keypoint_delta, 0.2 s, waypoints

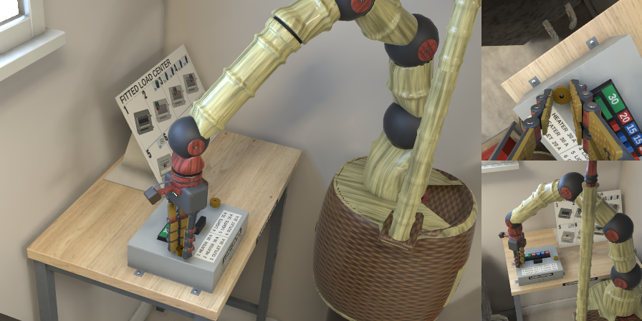R -44 881 1027, 0 100 0, -63 0 77, 24. Camera 975, 5 53 84, 100 -10 0

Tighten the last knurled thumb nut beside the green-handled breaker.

R500500500510500488490500511
